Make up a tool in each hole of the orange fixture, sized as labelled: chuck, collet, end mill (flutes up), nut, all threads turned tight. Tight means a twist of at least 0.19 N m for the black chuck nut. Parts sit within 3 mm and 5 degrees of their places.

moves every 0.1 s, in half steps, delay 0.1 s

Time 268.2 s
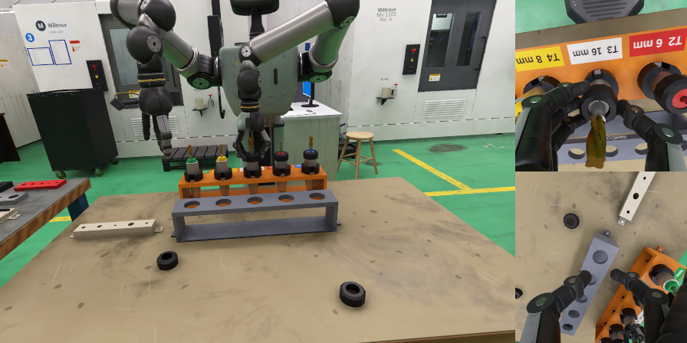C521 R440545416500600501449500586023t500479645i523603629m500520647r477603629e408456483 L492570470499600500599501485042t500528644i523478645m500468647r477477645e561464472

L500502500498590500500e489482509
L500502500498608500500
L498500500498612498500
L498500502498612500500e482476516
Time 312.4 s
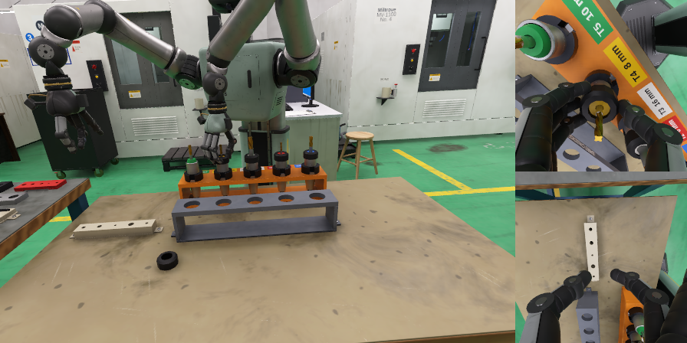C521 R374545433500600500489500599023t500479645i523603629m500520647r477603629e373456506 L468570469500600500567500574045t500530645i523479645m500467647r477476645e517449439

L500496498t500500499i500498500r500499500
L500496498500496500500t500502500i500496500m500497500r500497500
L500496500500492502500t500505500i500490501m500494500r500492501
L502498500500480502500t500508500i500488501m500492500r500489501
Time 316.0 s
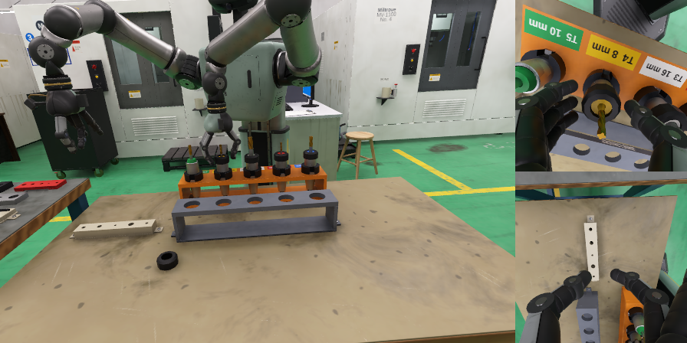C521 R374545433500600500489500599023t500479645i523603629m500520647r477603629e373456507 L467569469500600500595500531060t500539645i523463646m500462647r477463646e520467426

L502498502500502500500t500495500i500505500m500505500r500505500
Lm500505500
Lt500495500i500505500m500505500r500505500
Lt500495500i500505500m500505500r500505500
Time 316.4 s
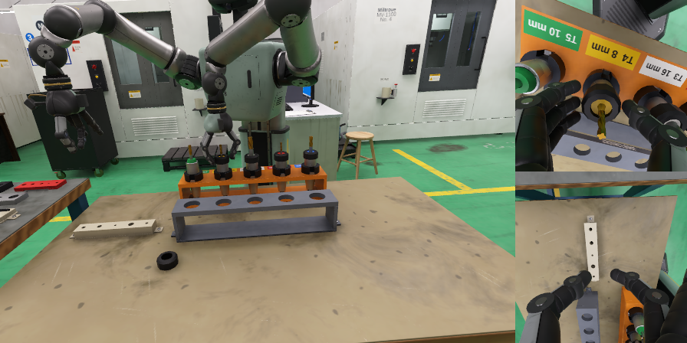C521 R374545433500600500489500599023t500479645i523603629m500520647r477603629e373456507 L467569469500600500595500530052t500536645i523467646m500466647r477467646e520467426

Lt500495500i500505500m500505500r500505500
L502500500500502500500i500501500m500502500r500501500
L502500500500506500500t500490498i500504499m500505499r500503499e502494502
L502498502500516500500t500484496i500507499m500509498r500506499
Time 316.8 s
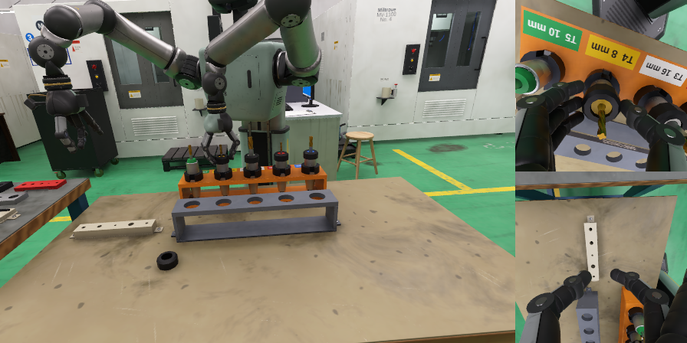C521 R374545433500600500489500599023t500479645i523603629m500520647r477603629e373456507 L467569469500600500596500528046t500532645i523471646m500469647r477471646e520467426

L502498502500554500500i500506499
L500498502500596502500i500505499m500511498r500506499
L498498502500614502500t500490498i500502500m500509499r500502500e502490504
L498498502500616502500t500493498i500499500m500508499r500499500
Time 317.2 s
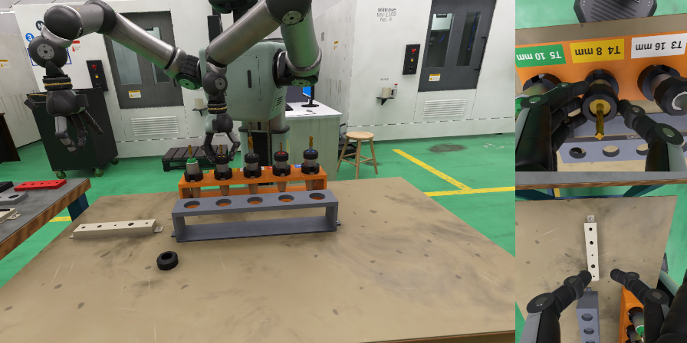C521 R374545432500600500489500599023t500479645i523603629m500520647r477603629e373456506 L468569469500600500598500479044t500530645i523477645m500468647r477476645e521466427

L498498502498618500500t500495499m500507499r500498501
L500498504498618500500t500497499i500498500m500506499r500497500e499486506
L500498504500616500500t500498500i500498501r500498501
L500498504500616500500m500505499r500498500e501488506
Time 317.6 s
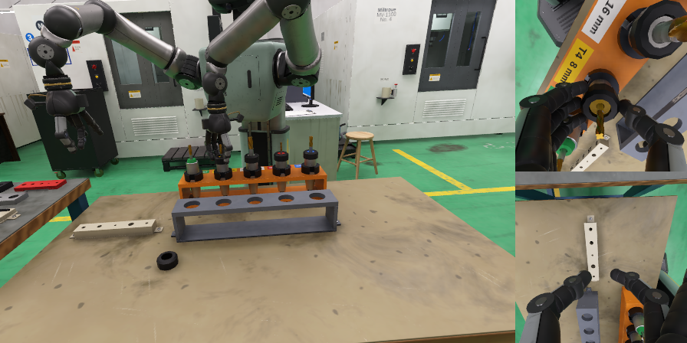C521 R374546432500600500489500599023t500479645i523603629m500520647r477603629e373456507 L467569469500600500546500411045t500531645i523475646m500468647r477474646e520463428

L502498502500616500500t500495499m500506499
L502498502500618500500r500501500e501488506
L502500502500616502500r500501500
L502498502500614502500
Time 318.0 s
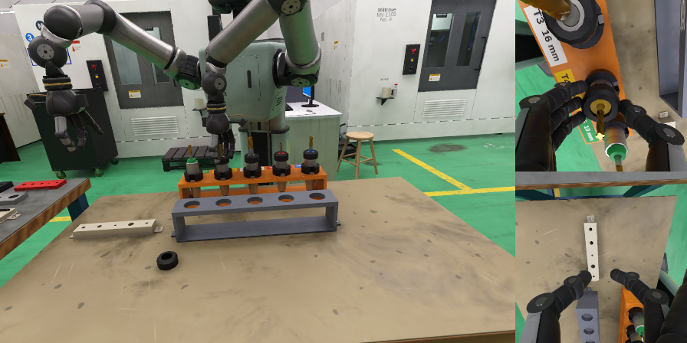C521 R374545433500600500489500599023t500479645i523603629m500520647r477603629e373456507 L467569469500600501471501404045t500532645i523474647m500469647r477473646e520460430

L502498502498616500500e497486508
L502500502498616500500
L502498502498618500500e499486508
L502498502500614502500
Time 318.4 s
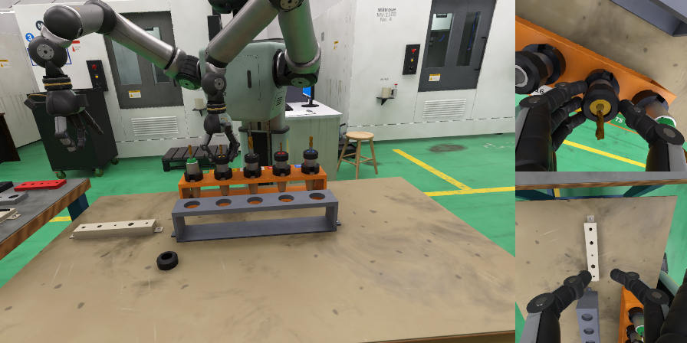C521 R374545433500600500489500599023t500479645i523603629m500520647r477603629e373456507 L467570469501600500404501471045t500531645i523474647m500469647r477474646e520458432

L502498502500616502500e499486510
L502498502500618500500m500505499r500499500
L502498502498616500500m500506499
L502498500498616502500e501490508
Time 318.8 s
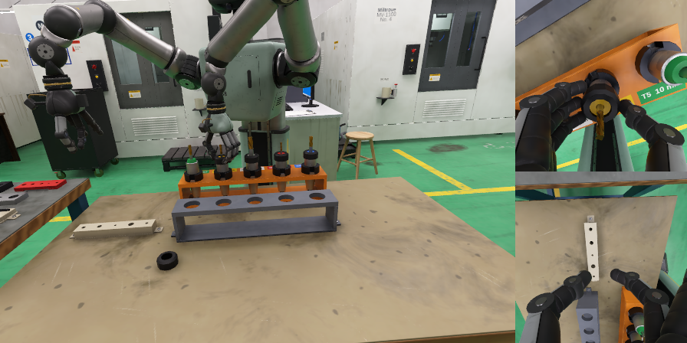C521 R374545432500600500489500599023t500479645i523603629m500520647r477603629e373456507 L467570469501600500417501555045t500531645i523474647m500469647r477474646e519455434

L502498500500616502500
L502498500500616500500e499488510
L502498500500616500500r500501500
L500498502500616502500
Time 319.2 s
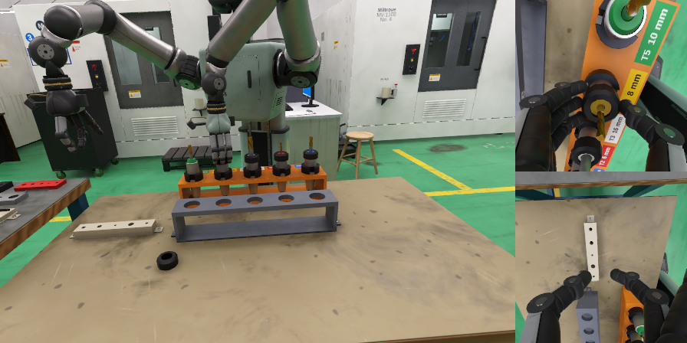C521 R374546433500600500489500599023t500479645i523603629m500520647r477603629e373456507 L467570469501600500489500599045t500532645i523474647m500469647r477473646e518452436

L500498500500616502500t500494499e499488510
L502498500498608502500
L502498502498566500500
L500498502500524500500
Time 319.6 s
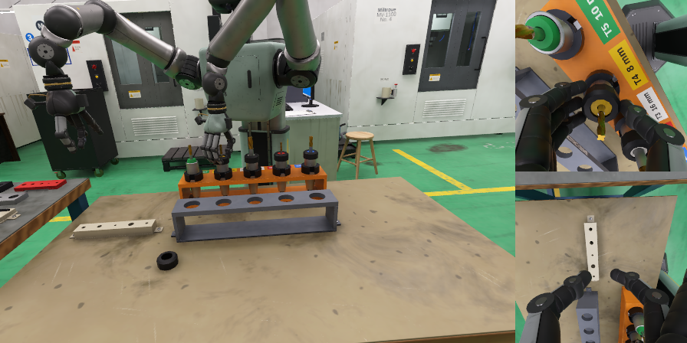C521 R374545433500600500489500599023t500479645i523603629m500520647r477603629e373456506 L468570469500600499564500577045t500532645i523474647m500469647r477474646e518449438

L500498500
hold
Lt500496499m500504499
Lt500499500m500501500
L500498500500498500500t500501500m500499500
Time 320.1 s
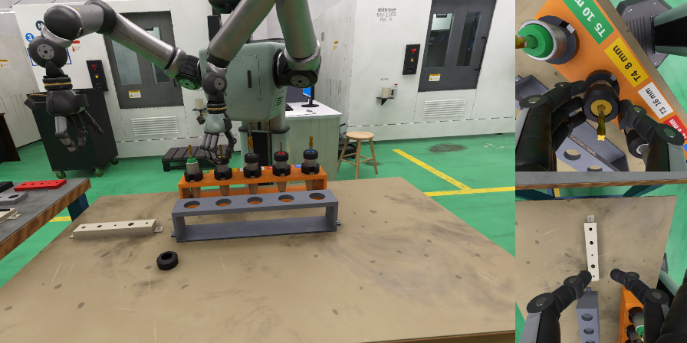C521 R374545433500600500489500599023t500479645i523603629m500520647r477603629e373456506 L467570469500600500568500574045t500532645i523474647m500469647r477474646e518449439

L502498502500492500500i500499500r500499500
L502500502500482500500i500498500m500499500r500498500
L502500502500444500500t500501500m500498500
L502498502500404500500t500503500i500496500m500496500r500496500e501510492
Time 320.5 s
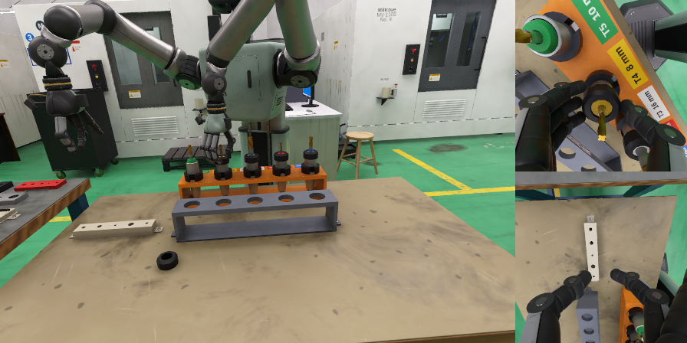C521 R374546433500600500489500599023t500479645i523603629m500520647r477603629e373456506 L467570469500600500558500581048t500534645i523473647m500468647r477473646e518450438

L504498500500388500500t500507500i500491500m500493500r500492500
L504500502500386500500t500507500i500491500m500495500r500491501
L502500502500386500500t500504500m500498500e501512490
L502500502502386500500t500501500
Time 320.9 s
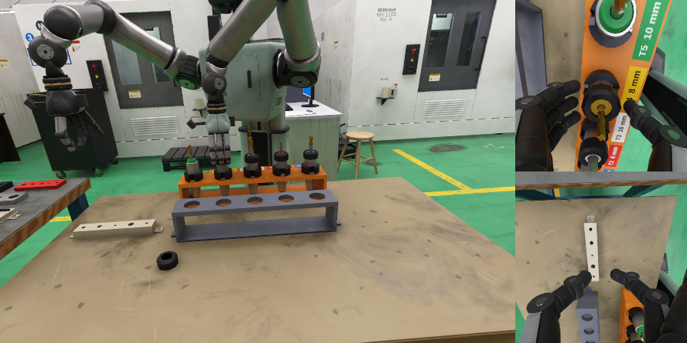C521 R374546433500600500489500599023t500479645i523603629m500520647r477603629e373456507 L467570469500600500488500599058t500539645i523466647m500463647r477466646e519452436

L502500502502384500500
L502498502500384500500e501512490
L502498502500384500500
L504500502500384498500e501512492
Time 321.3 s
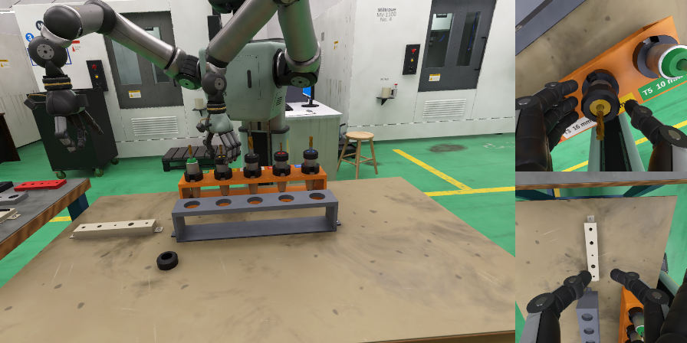C521 R374545432500600500489500599023t500479645i523603629m500520647r477603629e373456507 L467569469500600500411500545060t500540645i523463647m500462647r477463647e519455434

L502500502500384498500
L502498502500386500500e503512492
L502498502500384500500
L502500502500382500500
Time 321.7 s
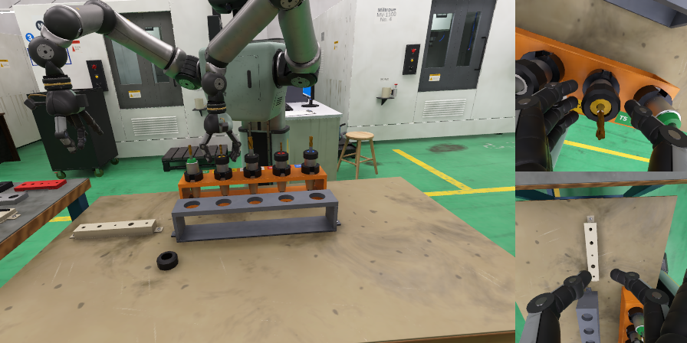C521 R374545433500600500489500599023t500479645i523603629m500520647r477603629e373456507 L467570469500600500408500460060t500540645i523463647m500462647r477463647e520457432

L502500500500384500500e503512492
L502498502500384500500
L502498502500384500500
L502500502500384500500e503512490
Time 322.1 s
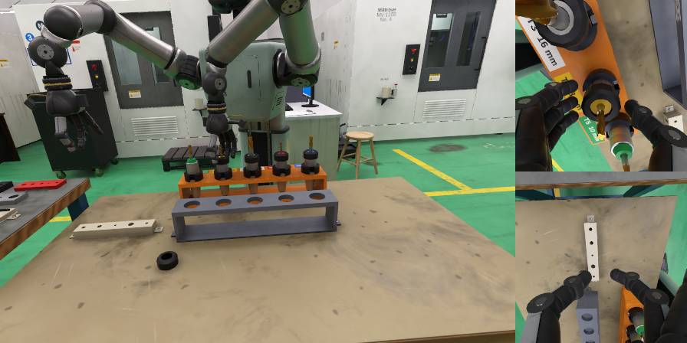C521 R374546433500600500489500599023t500479645i523603629m500520647r477603629e373456507 L467570469500600500472500404060t500540645i523463647m500462647r477463647e520460430

L502500502502384500500
L502498502500384500500e501510494
L502498500500386500500
L502500502500386500500e499512494
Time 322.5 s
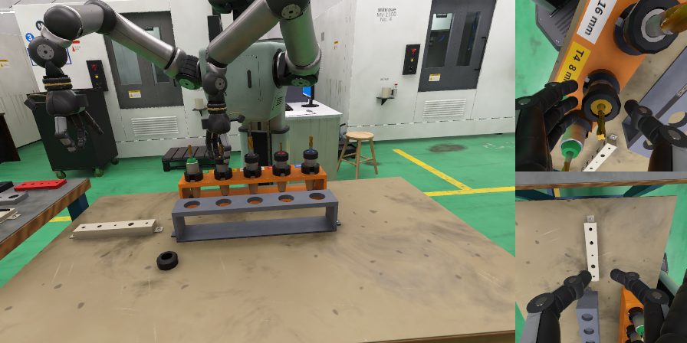C521 R374546432500600500489500599023t500479645i523603629m500520647r477603629e373456507 L467570469500600500556500417060t500540645i523463647m500462647r477463647e520463429

L502500502500384500500
L502498502500384500500e501512494
L502498502502384500500
L502500502500392500500e499510494
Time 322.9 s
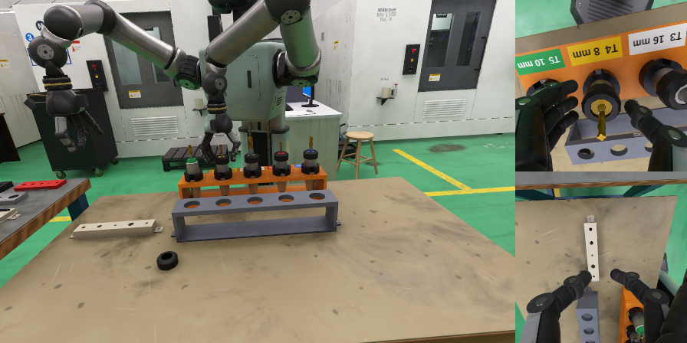C521 R374546433500600500489500599023t500479645i523603629m500520647r477603629e373456507 L467570469500600500600500491060t500540645i523463647m500462647r477463647e520465427

L502500500500434500500
L502498502500476500500
L502498502
hold
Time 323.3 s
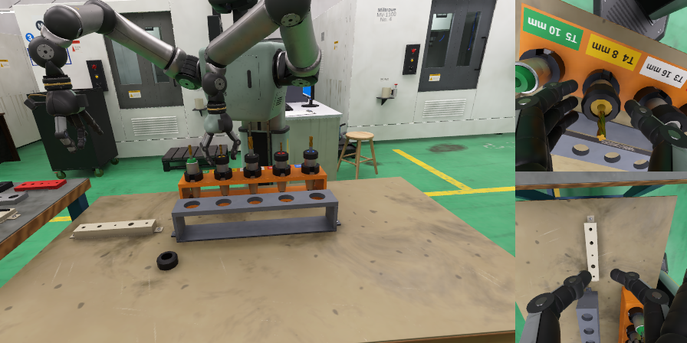C521 R374545432500600500489500599023t500479645i523603629m500520647r477603629e373456507 L467570469500600500595500531060t500540645i523463647m500462647r477463647e520467427

Lt500498500i500502500m500502500r500502500
Lt500495500i500505500m500505500r500505500
Lm500505500
Lt500495500i500505500m500505500r500506500
L502498502500502500500t500495500i500505500m500506500r500505500
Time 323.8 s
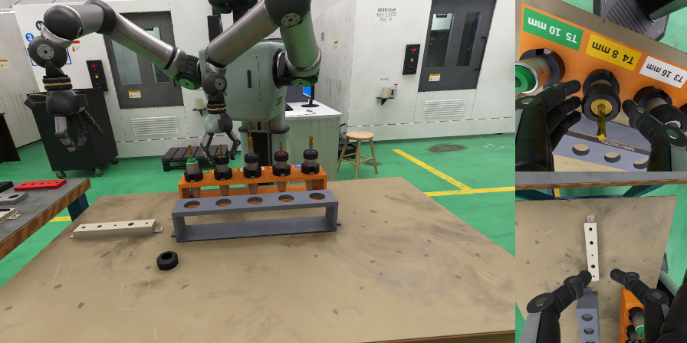C521 R374545433500600500489500599023t500479645i523603629m500520647r477603629e373456507 L467570469500600500595500531052t500536645i523467647m500467647r477467647e520467427

Lt500494500i500505500
L502500502500502500500t500494499i500502500m500503499r500503499
L502500502500506500500t500490497i500504499m500506498r500505498
L502500502500516502500t500488496i500504498m500507498r500506498
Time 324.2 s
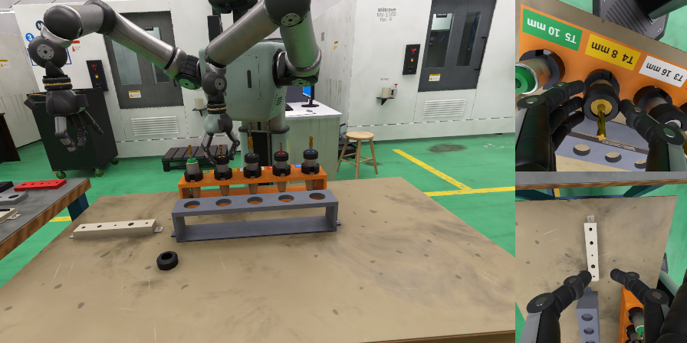C521 R374546433500600500489500599023t500479645i523603629m500520647r477603629e373456507 L467570469500600500595500530046t500532646i523471647m500469647r477471647e520467427

L500498502500554502500t500491497i500503499r500503499
L500498502500594500500t500491498i500503500m500509499r500503500e500490504
L500498502498612500500t500492499
L500498502498618500500t500493499i500501501r500501501
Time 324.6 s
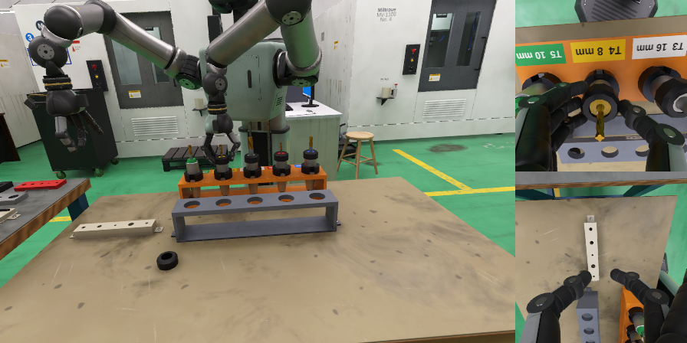C521 R374545432500600500489500599023t500479645i523603629m500520647r477603629e373456507 L468570469500600500598500480044t500530644i523475646m500469647r477476645e520466427

L500498502500616500500t500494499i500499500m500507499e501488506
L500498502500616500500t500495499m500506499r500499500
L500498504500616500500t500496499i500498500m500505499r500498500
L502498504500618500500t500497499i500498500r500497500e501490506
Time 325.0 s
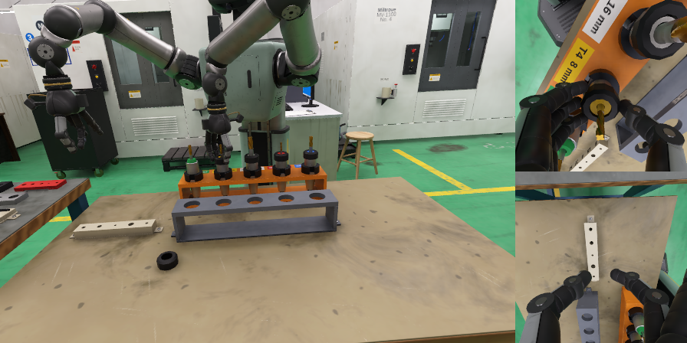C521 R374545432500600500489500599023t500479645i523603629m500520647r477603629e373456507 L467570469500600500557500418045t500531645i523475646m500469647r477477646e520463428

L502498502500616500500
L502498502498616502500t500495499r500499500e499486508
L502498502500616502500t500493499i500501500m500507499r500501500
L502498502500616500500t500492499r500502500
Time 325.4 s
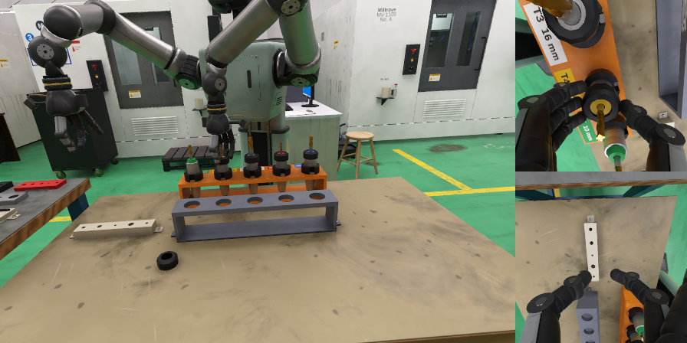C521 R374545433500600500489500599023t500479645i523603629m500520647r477603629e373456507 L467570469500600500462500407045t500532645i523473646m500469647r477474646e520461430

L502498502498616500500e497488508
L502498502498616500500i500501500
L504498502500618500500t500494499m500506499e499488508
L504498502500616500500t500495499i500499500r500499500
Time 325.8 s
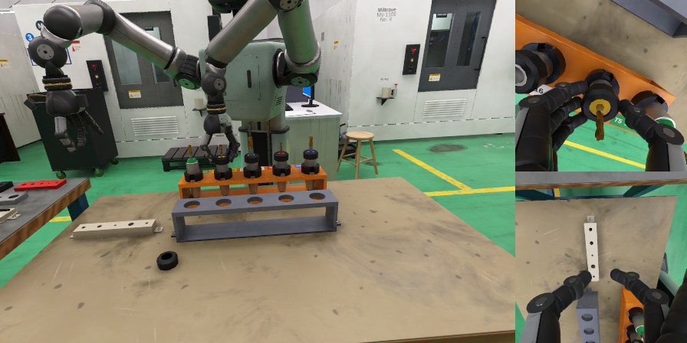C521 R374546433500600500489500599023t500479645i523603629m500520647r477603629e373456507 L467570469501600500404501470045t500531645i523475646m500469647r477476646e519458432

L504498502500616502500t500496499m500505499
L502498502500616502500t500497499r500498500e501488510
L502498500498616502500i500499500
L502498500498618502500m500506499
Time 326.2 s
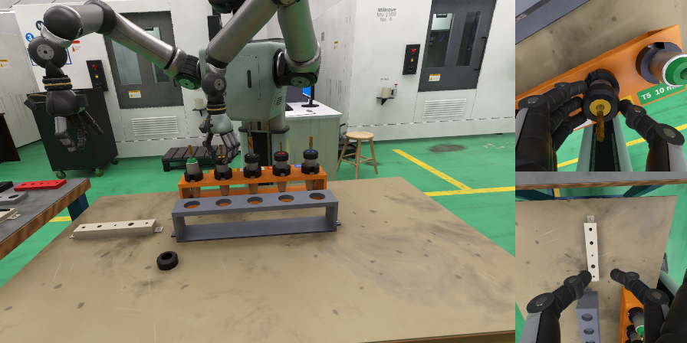C521 R374546432500600500489500599023t500479645i523603629m500520647r477603629e373456507 L467570469501600500416500555045t500532645i523474646m500469647r477475646e519455433

L502498502500616500500t500494499r500501500e497488508
L502498502500616500500t500493499i500501500m500507499
L502498500498614502500t500492499r500502500
L502498502498616502500t500493499e499488510
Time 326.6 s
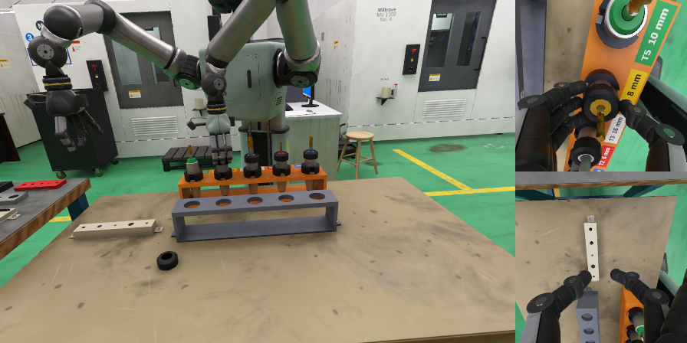C521 R374546433500600500489500599023t500479645i523603629m500520647r477603629e373456506 L468570469501600500488500599045t500532645i523474646m500469647r477475646e518453436

L500498502500618500500t500494499
L500498500500608500500t500495499m500506499r500499500e497488510
L500498500500568502500t500496499i500499500m500505499
Lt500497499r500498500
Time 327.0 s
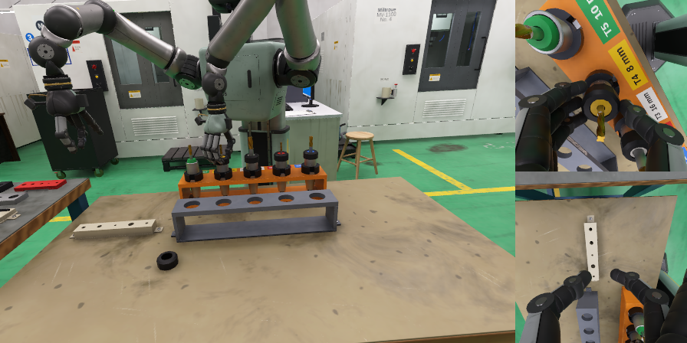C521 R374545432500600500489500599023t500479645i523603629m500520647r477603629e373456506 L468570469500600500564500577045t500532645i523474646m500469647r477476646e518450438

hold
L500498502500500500500t500496499m500506499
Lm500504499r500501500
Lt500499500m500501500r500501500
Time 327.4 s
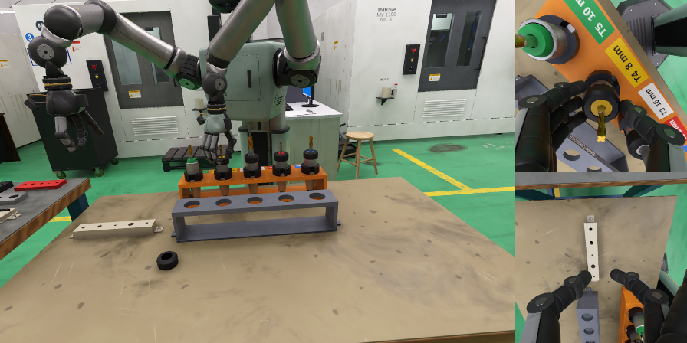C521 R374546432500600500489500599023t500479645i523603629m500520647r477603629e373456506 L467570469500600500567500574045t500532645i523473646m500469647r477474646e518449438

L502498502500498500500t500501500m500499500r500499500
L502500502500494500500i500499500
L502500500500482500500t500501500m500499500r500498500
L502498500500448500500t500501500i500498500m500499500r500498500
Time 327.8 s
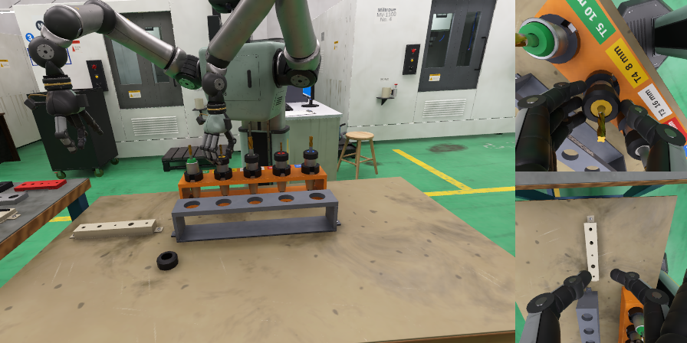C521 R374545433500600500489500599023t500479645i523603629m500520647r477603629e373456506 L467570469500600500564500577048t500533645i523473646m500468647r477474646e518449438

L502498502500414500500t500503500i500496500m500497500r500497500
L502500502500396500500t500507500i500492500m500494500r500491500e501512492
L502500502500392500500t500507499i500492500r500491500
L504498502500394500500t500504500
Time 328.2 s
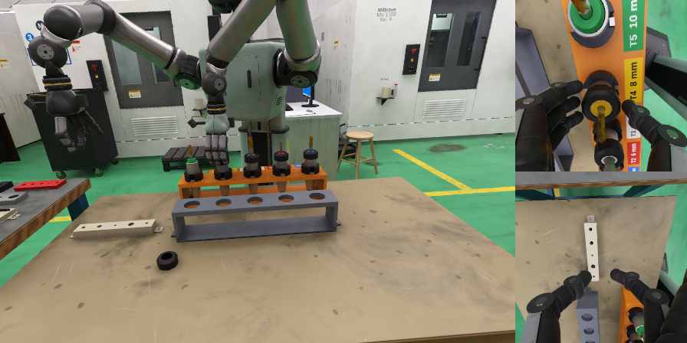C521 R374546432500600500489500599023t500479645i523603629m500520647r477603629e373456507 L467570469500600500505500600056t500537645i523468646m500464647r477468646e518451437

L504498502500394500500t500501500m500499500e503512490
L502500502502394500500m500500499
L502500500502394500500t500499500i500499501e503512490
L502500502500394500500
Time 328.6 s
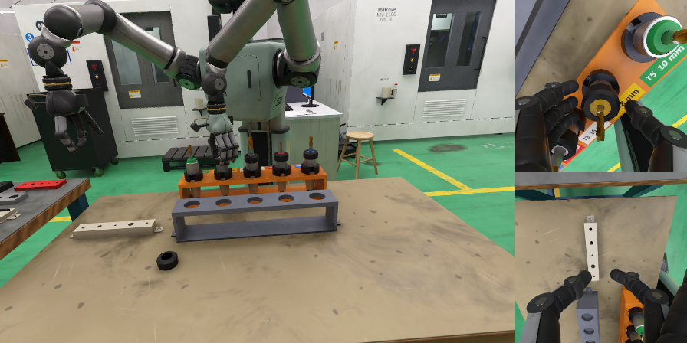C521 R374545433500600500489500599023t500479645i523603629m500520647r477603629e373456507 L467570469500600500431500573060t500540645i523464646m500463647r477464646e519454434

L502500502500392500500
L502498502500394500500e503512492
L502498502500394500500
L504500502502394498500
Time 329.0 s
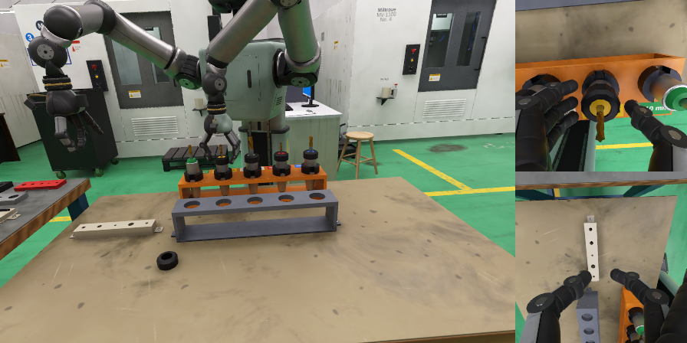C521 R374546432500600500489500599023t500479645i523603629m500520647r477603629e373456507 L467570469500600500400500500059t500540645i523463647m500463646r477463646e519456433

L504500502502394500500e503512494
L502498502500394500500
L502498502500394500500
L502500502500392500500
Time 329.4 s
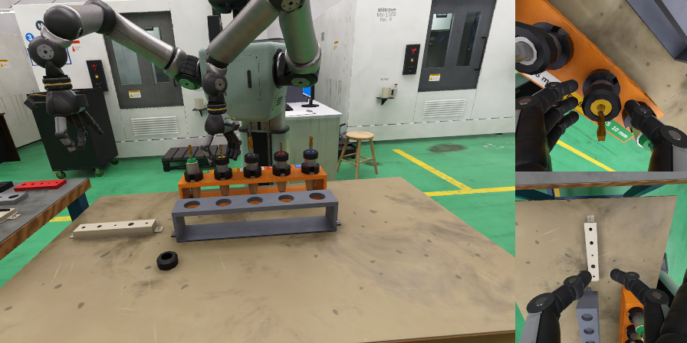C521 R374545432500600500489500599023t500479645i523603629m500520647r477603629e373456507 L467570469500600500431500427059t500540645i523463647m500463646r477463646e520459431

L502500502500402500500e499510494
L502498500500440500500
L502498502500480500500
hold
